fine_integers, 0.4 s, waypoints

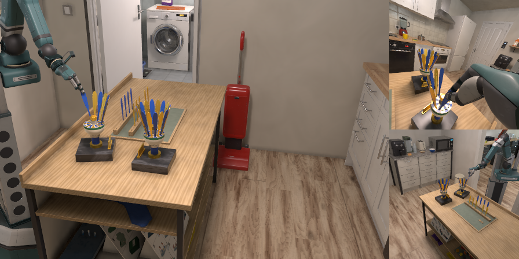R 191 -476 285, 40 -32 -86, -24 -94 24, 0, tips 16 38 124, 17 51 125, 6 45 63. Base. Camera -400 -1989 882, 57 69 -45, 78 -62 3
19127,-47622,28532,27696,-2641,6326,0,1568,3828,12440,1673,5060,12525,641,4496,6310,0,0,0

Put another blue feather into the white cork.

20398,-47717,27994,27769,-2297,6397,0,1703,4745,12144,1708,4761,12329,641,4498,6301,4,0,-3
